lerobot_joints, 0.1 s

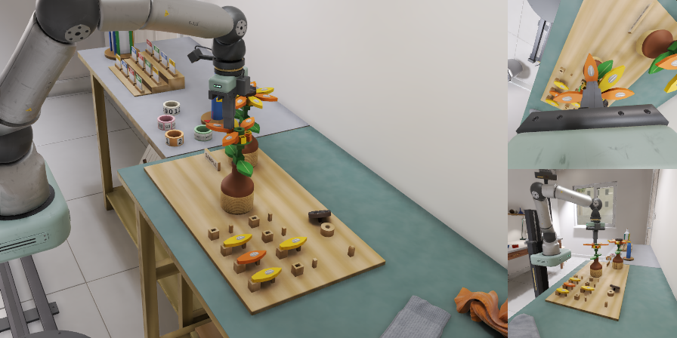R joints 68 36 76 102 -41 73 -109, 500 -133 232, 0 -6 -100, 79 61 -4, 0. Torso joints 468. Base. Camera -49 -1157 816, 44 73 -52, 87 -49 5
{"j1.pos": 68.4, "j2.pos": 36.2, "j3.pos": 75.6, "j4.pos": 102.2, "j5.pos": -40.5, "j6.pos": 72.9, "j7.pos": -109.5, "grip.pos": 0, "t1.pos": 467.8, "forward.pos": 0.0, "left.pos": 0.0, "turn_left.pos": 0.0}

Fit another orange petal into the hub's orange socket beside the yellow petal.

{"j1.pos": 68.1, "j2.pos": 36.7, "j3.pos": 75.2, "j4.pos": 102.4, "j5.pos": -40.7, "j6.pos": 72.7, "j7.pos": -109.4, "grip.pos": 0, "t1.pos": 467.2, "forward.pos": 0.0, "left.pos": 0.0, "turn_left.pos": 0.0}
